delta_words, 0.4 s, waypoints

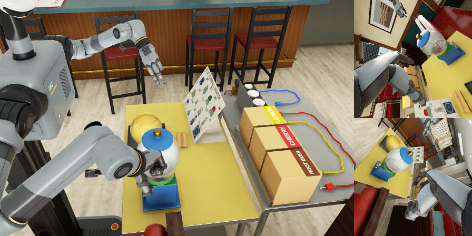R -59 609 473, 32 94 -8, 20 1 98, 27, tips 17 16 107, 27 76 109, 6 44 75, -13 40 67. L -84 606 1048, 42 91 5, -28 8 96, 96, tips 17 13 122, 29 -106 123, 6 -107 125, -13 -40 67. Base. Camera 1077, 0 63 78, 100 -1 0

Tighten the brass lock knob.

done
